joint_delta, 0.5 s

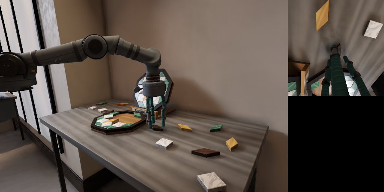R joints 39 -7 71 41 -22 80 -23, 619 -369 31, 0 0 -100, -52 -85 0, 56. Torso joints 768. Base. Camera 76 -834 317, 70 68 -21, 69 -72 -6

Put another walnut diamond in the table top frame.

R501498506506505484506482
